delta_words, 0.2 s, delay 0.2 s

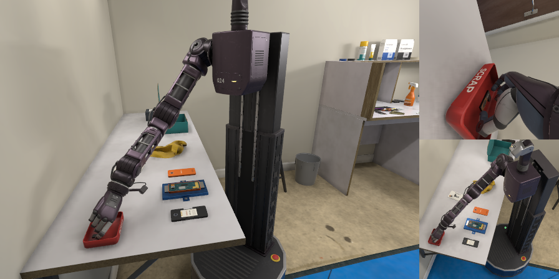R -330 487 549, -56 82 -11, 19 0 -98, 31, tips 13 10 91, 13 69 92, 6 37 61, -8 34 52, -18 33 47. Base. Camera 1257, 0 34 94, 100 1 0

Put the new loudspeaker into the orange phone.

R right 2 up 7 close 1t500500500i500499500m500499501r500500503l500500503 B500500500
